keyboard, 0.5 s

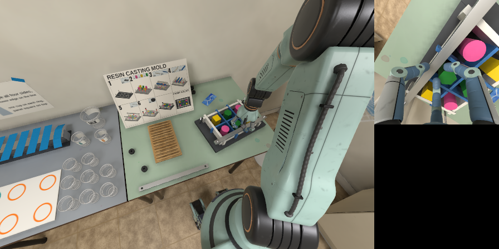R 281 634 401, 3 100 -4, -56 5 83, 34, tips 0 -25 146, 21 13 146, -22 12 147. Base. Camera 1515, 0 84 54, 100 0 0

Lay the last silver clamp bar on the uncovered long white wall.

> a12 r26 s4 x1 index 2 0 0 middle 1 -2 -1
